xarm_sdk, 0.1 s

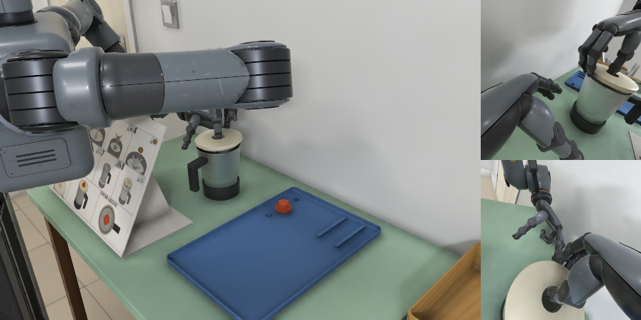R 446 178 161, -3 0 -100, 46 89 -2, 37, tips 17 20 123, 26 74 125, 6 74 124, -14 43 57. L 430 281 83, -28 -79 -55, -92 38 -8, 96, tips 17 13 122, 29 -106 123, 6 -107 125, -13 -40 66. Base. Camera 140 -845 618, 29 84 -45, 94 -35 -4
right.set_servo_cartesian([446.1, 177.5, 160.6, -178.9, -1.6, 152.3])
right.set_gripper_position(331)
right.move_thumb(16.7, 20.2, 123.3)
right.move_index(26.0, 74.0, 124.9)
right.move_middle(5.6, 74.2, 124.4)
right.move_ring(-13.6, 43.1, 56.7)
left.set_servo_cartesian([430.1, 280.9, 83.3, -171.5, -56.3, -119.5])
left.set_gripper_position(850)
left.move_thumb(17.0, 13.3, 121.6)
left.move_index(29.1, -105.9, 123.1)
left.move_middle(5.6, -106.8, 124.8)
left.move_ring(-13.1, -39.9, 66.1)
base.move(0.0, 0.0, 0.0)

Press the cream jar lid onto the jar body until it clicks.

right.set_servo_cartesian([445.8, 178.5, 161.5, -179.7, -0.1, 152.3])
right.set_gripper_position(202)
right.move_thumb(17.7, 33.1, 120.7)
right.move_index(25.1, 66.9, 123.8)
right.move_middle(5.6, 68.3, 122.9)
right.move_ring(-13.4, 42.7, 56.7)
left.set_servo_cartesian([430.1, 280.7, 83.4, -171.5, -56.3, -119.5])
left.move_thumb(17.1, 14.0, 121.8)
left.move_index(29.1, -105.4, 123.3)
left.move_middle(5.6, -107.0, 124.8)
left.move_ring(-13.3, -39.8, 66.2)
base.move(0.1, 0.0, 0.0)
